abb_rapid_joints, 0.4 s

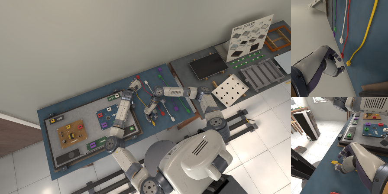R joints 42 39 -59 102 105 -76 -17, 359 -54 44, -65 13 -75, 20 98 0, 12, tips 15 27 125, 15 66 126, 6 43 75, -10 40 66, -21 39 60. L joints 58 8 -69 67 61 -32 -69, 684 -119 45, 74 -15 -65, 20 98 0, 9, tips 15 -29 124, 16 -64 125, 6 -43 74, -10 -40 66, -21 -39 59. Torso joints 663. Base. Camera 225 187 1166, 26 -26 -93, -63 -78 4
T_ROB_R: MoveAbsJ [42.5,38.8,-58.7,102.0,105.3,-75.6,-17.5], vmax, fine, tool0;
T_ROB_R: g_MoveTo 12.4;
T_ROB_R: Set_thumb [14.8,27.4,124.6];
T_ROB_R: Set_index [15.3,66.1,125.7];
T_ROB_R: Set_middle [6.1,43.5,74.6];
T_ROB_R: Set_ring [-10.0,39.9,66.3];
T_ROB_R: Set_little [-21.4,39.1,59.5];
T_ROB_L: MoveAbsJ [58.3,8.1,-69.1,66.9,61.1,-32.3,-69.4], vmax, fine, tool0;
T_ROB_L: g_MoveTo 9.2;
T_ROB_L: Set_thumb [15.1,-29.4,123.6];
T_ROB_L: Set_index [15.6,-63.8,124.7];
T_ROB_L: Set_middle [6.2,-43.4,73.7];
T_ROB_L: Set_ring [-10.1,-40.1,65.7];
T_ROB_L: Set_little [-21.5,-39.1,59.3];
Set_torso [663.2];
Set_base [0.0,0.0,0.0];

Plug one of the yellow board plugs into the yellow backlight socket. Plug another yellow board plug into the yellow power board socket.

T_ROB_R: MoveAbsJ [39.3,38.6,-59.9,101.5,102.9,-73.3,-19.7], vmax, fine, tool0;
T_ROB_R: g_MoveTo 6.2;
T_ROB_R: Set_thumb [14.9,34.0,124.6];
T_ROB_R: Set_index [15.4,59.6,125.7];
T_ROB_R: Set_middle [6.0,43.5,74.8];
T_ROB_R: Set_ring [-10.1,39.9,66.3];
T_ROB_R: Set_little [-21.3,39.1,59.6];
T_ROB_L: MoveAbsJ [57.1,6.4,-69.7,61.0,66.8,-29.0,-77.4], vmax, fine, tool0;
T_ROB_L: g_MoveTo 1.1;
T_ROB_L: Set_thumb [15.4,-31.5,124.1];
T_ROB_L: Set_index [15.9,-62.0,125.2];
T_ROB_L: Set_middle [6.2,-43.4,74.1];
T_ROB_L: Set_ring [-9.5,-40.1,66.3];
T_ROB_L: Set_little [-21.2,-39.1,60.0];
Set_base [0.0,-0.1,0.0];
